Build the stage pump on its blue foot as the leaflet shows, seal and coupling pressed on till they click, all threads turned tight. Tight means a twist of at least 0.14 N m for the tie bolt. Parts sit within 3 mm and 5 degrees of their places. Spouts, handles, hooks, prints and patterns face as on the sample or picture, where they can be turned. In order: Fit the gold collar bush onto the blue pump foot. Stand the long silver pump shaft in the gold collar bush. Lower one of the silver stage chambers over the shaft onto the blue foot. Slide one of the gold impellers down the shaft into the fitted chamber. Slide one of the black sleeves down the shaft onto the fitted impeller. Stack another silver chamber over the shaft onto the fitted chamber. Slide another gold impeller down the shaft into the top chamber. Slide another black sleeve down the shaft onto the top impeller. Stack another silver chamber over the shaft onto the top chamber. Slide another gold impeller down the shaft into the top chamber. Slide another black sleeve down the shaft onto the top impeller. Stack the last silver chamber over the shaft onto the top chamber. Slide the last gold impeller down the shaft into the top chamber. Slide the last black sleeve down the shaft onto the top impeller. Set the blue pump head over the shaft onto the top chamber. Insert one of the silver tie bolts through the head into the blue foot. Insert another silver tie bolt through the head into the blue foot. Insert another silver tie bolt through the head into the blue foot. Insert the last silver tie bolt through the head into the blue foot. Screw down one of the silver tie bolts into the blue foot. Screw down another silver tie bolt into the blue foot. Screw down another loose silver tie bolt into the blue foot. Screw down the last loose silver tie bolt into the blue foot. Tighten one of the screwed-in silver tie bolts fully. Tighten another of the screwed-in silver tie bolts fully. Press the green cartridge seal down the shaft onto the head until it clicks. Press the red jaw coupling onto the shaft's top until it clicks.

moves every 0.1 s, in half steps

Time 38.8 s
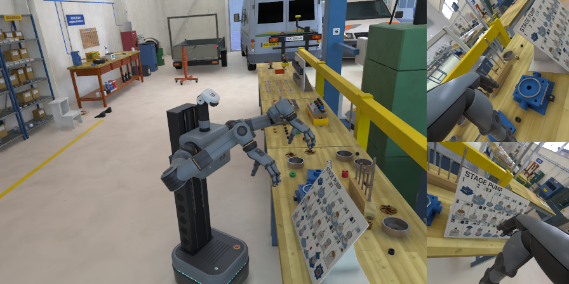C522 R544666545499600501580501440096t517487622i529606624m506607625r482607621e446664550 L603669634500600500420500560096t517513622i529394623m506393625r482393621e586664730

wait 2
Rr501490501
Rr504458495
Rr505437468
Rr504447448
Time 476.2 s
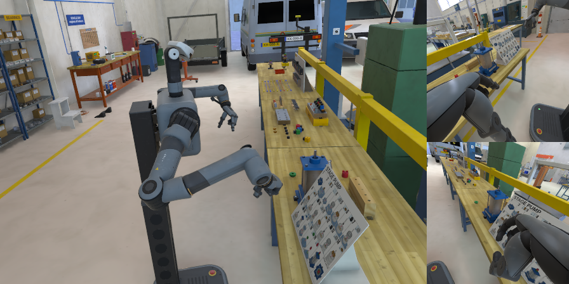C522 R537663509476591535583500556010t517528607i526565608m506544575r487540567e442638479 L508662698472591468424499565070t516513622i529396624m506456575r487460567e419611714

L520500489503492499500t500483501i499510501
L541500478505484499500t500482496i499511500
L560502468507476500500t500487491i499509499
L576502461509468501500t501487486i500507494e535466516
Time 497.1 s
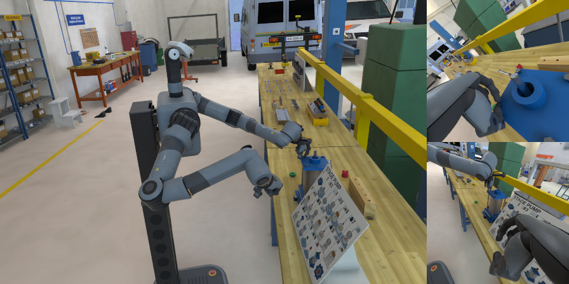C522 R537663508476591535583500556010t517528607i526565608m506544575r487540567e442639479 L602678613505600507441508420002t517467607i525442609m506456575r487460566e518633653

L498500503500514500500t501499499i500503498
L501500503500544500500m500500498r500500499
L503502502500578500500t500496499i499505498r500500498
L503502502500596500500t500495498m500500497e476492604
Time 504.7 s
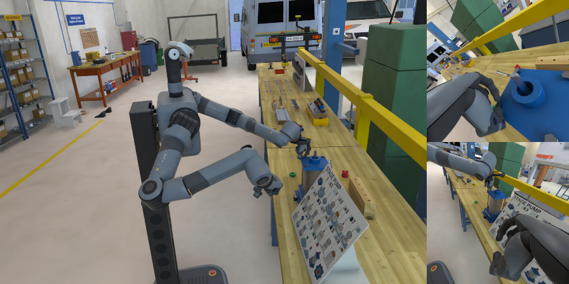C522 R537663509476591535583500556010t517528607i526565608m506544575r487540567e442639479 L602678613505600506440508420002t518467608i525441609m506456575r487459566e518633653

L501498503500502500500t500500499i500502499
L501500503500514500500t500498498i500502498m500500498r500500499
L502500501500546500500t500495498i500503498r500500498
L502500501500578500500i500503499m500500497e483498592
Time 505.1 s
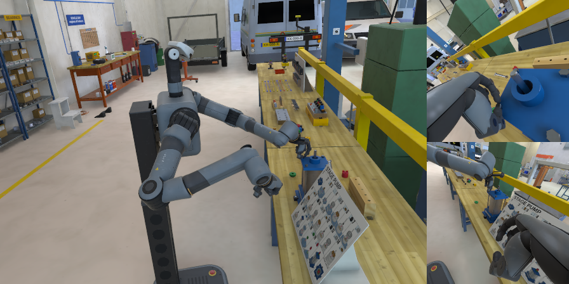C522 R537663509476591535583500556010t517528607i526565608m506544575r487540567e442639479 L602678613506600506429508430002t517468607i525443608m506456573r487459566e517634658

L503500502500594500500t501495499i500505499r500500498
L503502502500600500500t501496499i500504499
L503502502499600502500t501499499i500501499m500500501r500500501e476476585
L503502502500594500500t500500499i500499499r500500501
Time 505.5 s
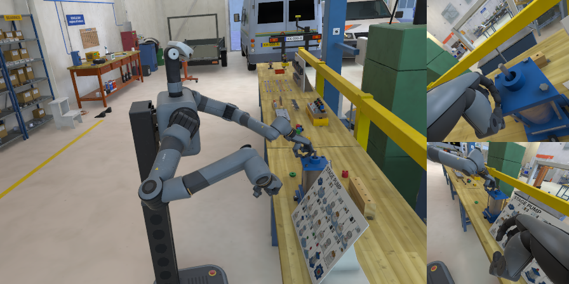C522 R536663509477591535583500556010t517528607i526565608m506544575r487540567e442639479 L603677613507600501400508494001t517468607i525443609m506456572r487459564e513631678

L502500501498560499500t500502500i500498499
L499498502498518499500t499502500i500497500
L496498500499462502500t499503500i500496500
L497498498500418500500t500503500i501494500m500500501r500500501
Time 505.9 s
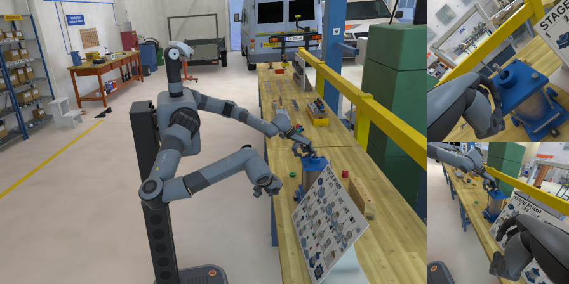C522 R537663509476591535583500556010t517528607i526565608m506544575r487540567e442639479 L602677613507600500401507508005t517470607i525440608m506456573r487459565e511630681

L498498496500398500500i500495501e526522420
L498500496501394498500t501498501i500502501m500500502r500500502
L498500499501394498500t500496501
L497502501503402499500
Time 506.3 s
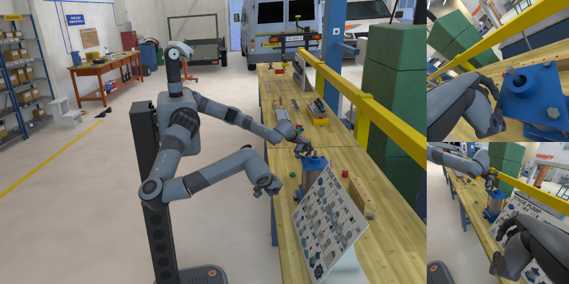C522 R537663509476591535583500556010t517528607i526565608m506544575r487540567e442638479 L602677613506600504422507438006t517470608i525439609m506456575r487459567e516634662

L497502501503440499500t500496500i500505500
L498500499503482499500t500501500i500501500
L499500502500502500500t501497498i500504498m500500499r500500499
L501500503500514500500t501498498m500500498r500500498e501496519
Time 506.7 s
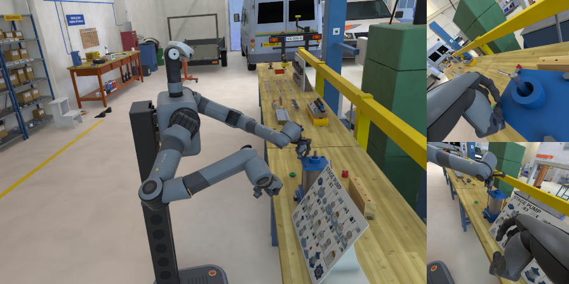C522 R537663509476591535583500556010t517528607i526565608m506544575r487540567e442638479 L602678613505600506440508421002t517468607i525442609m506456575r487459567e518634653

L501500503500546500500t501497498i500504498m500500497r500500497
L503500502500578500500t500496499m500500497r500500497
L503500502500594500500i499505498m500500497r500500497e477492603
L503500502500598500500i500504499
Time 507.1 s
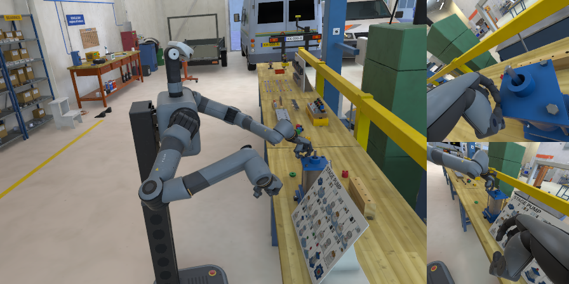C522 R536663509476591535583500556010t517528607i526565608m506544575r487540567e442639479 L602678613507600504410508458002t517468607i525443608m506456571r487459563e515633669

L503502502499600502500t501499499i500501499m500500501r500500501
L503500502499594502500t501501500i500499500e479472569
L502498501498562499500i500498500
L500498500498518499500t500503500i500497500
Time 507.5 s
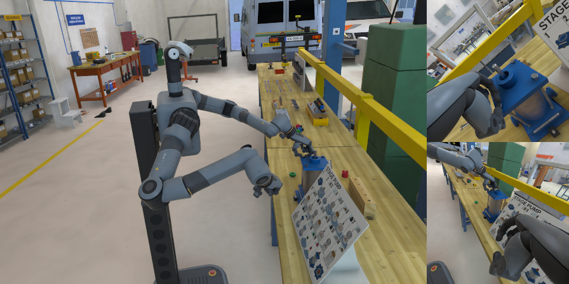C522 R537663509477591535583500556010t517528607i526565608m506544575r487540567e442638479 L603677613508600500402508519003t518468607i525442609m506456572r487459564e511628683

L497500498500462500500t500504500i501494500m500500501r500500501
L496498500500416500500i501494500m500500502r500500502e517524447
L495498497500396500500
L498498496501394498500t500498500i500503500m500500502r500500502
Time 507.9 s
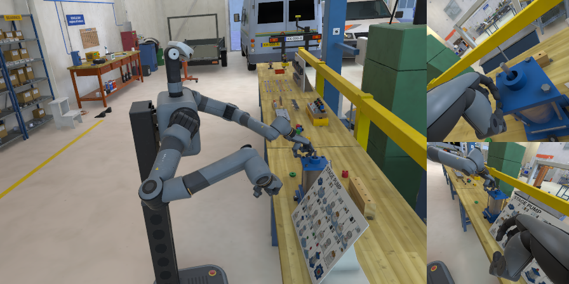C522 R536663509477591535583500556010t517528607i526565608m506544575r487540567e442639479 L602677613507600502404507471009t518472607i526436609m506456574r487459566e514632673

L499500497501394498500t500496500
L500502500501402498500e524496387
L497500501503440499500t500497500i500505500
L499498502502482501500
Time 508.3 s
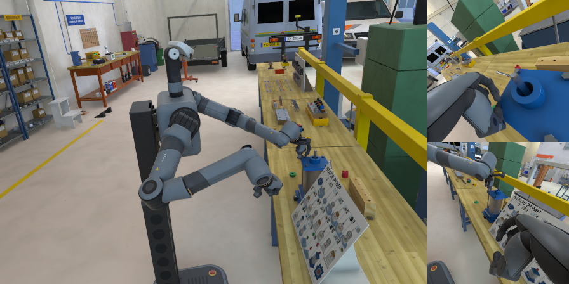C522 R537663509476591535583500556010t517528607i526565608m506544575r487540567e442638479 L602678613505600506440508420003t518468607i525441609m506456575r487459567e518633653

L498500503500502500500t500498500i500504500
L499500502500514500500t499497500i500499500
L502500501500546500500t500493497i499508496m500500499r500500499
L503500502500578500500t502485492i499516490m500500497r500500497
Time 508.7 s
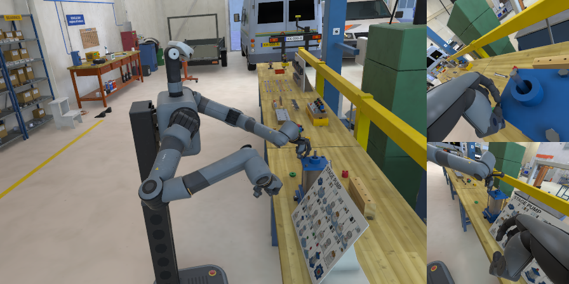C522 R536663509476591535583500556010t517528607i526565608m506544575r487540567e442638479 L602677613506600505429508430001t517467608i525442609m506456575r487459567e517633658

L502502504500596500500t504479487i498521484e478492605
L502502504500600500500t504484491i499516489
L502502504500600500500t502494498i499505497m500500501r500500501
L503500502500592500500t502501500i500498500m500500502r500500502
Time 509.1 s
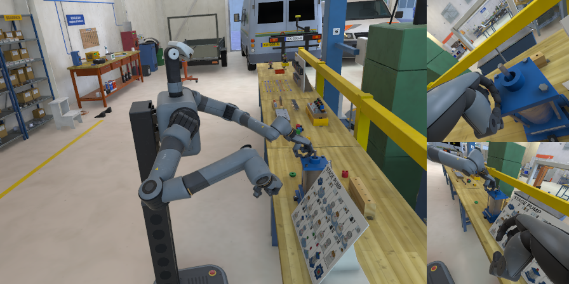C522 R536663509477591535583500556010t517528607i526565608m506544575r487540567e442639479 L603678613508600501400508494000t515467607i525444609m506456572r487459564e512631678

L501498503500560500500t501502500i500497500
L499498502498518499500t501503500i501496500e497488517
L498500499498462499500t500504500i500495500
L497500501500418500500t501504500i501494500m500500501
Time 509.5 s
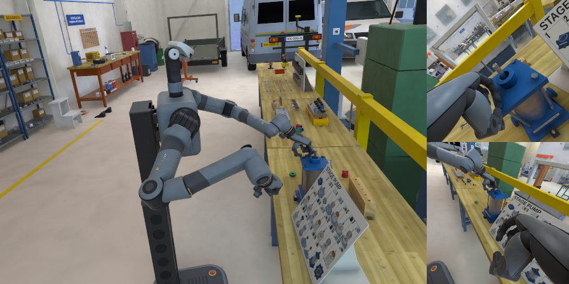C522 R537663509476591535583500556010t517528607i526565608m506544575r487540567e442639479 L603678613508600500401508508005t516469607i525440609m506456574r487459566e511629681

L495498497500398500500r500500501e524524419
L498498496500394500500t501497500i500503500
L499500497501394498500
L498502499503402499500
